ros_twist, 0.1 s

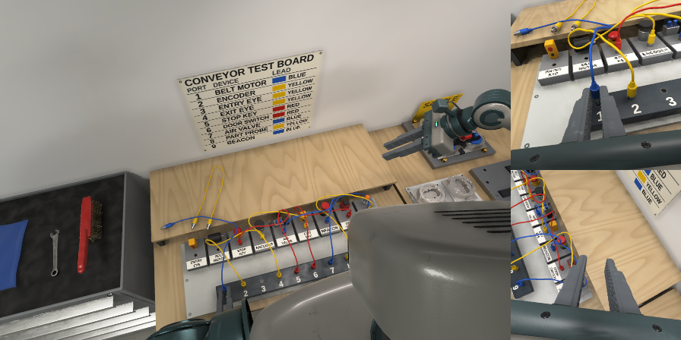R 474 -335 1187, 32 48 -82, 84 -54 1, 30. L 254 242 932, 86 -7 -50, -8 -100 0, 13. Base. Camera 78 122 1861, 54 -7 -84, -23 -97 -6

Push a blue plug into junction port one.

right_twist: {linear: {x: 0.000, y: 0.000, z: 0.000}, angular: {x: 0.00, y: 0.00, z: 0.00}}
right_gripper: {position: 0.030}
left_twist: {linear: {x: 0.000, y: 0.000, z: 0.000}, angular: {x: 0.00, y: 0.00, z: 0.00}}
left_gripper: {position: 0.000}
cmd_vel: {linear: {x: 0.000, y: 0.000}, angular: {z: 0.00}}
